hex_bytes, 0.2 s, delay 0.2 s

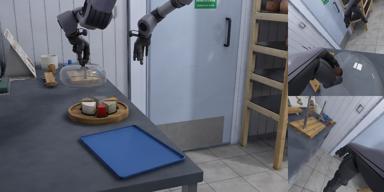R -25 317 1698, 0 100 0, -24 0 97, 96, tips 15 -12 123, 26 105 124, 5 106 125, -16 106 122, -40 102 103. L -291 297 1568, -1 100 0, -31 0 -95, 24, tips 15 -24 124, 22 -63 125, 5 -63 125, -12 -43 56, -28 -40 51. Base. Camera 466, 0 29 96, 100 0 0

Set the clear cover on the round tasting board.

8008008008008008000008008008008008008008008008008008008008008008009A69DA7FE8007FB8B5E96800800800800800800800800800800800800800800800800800800
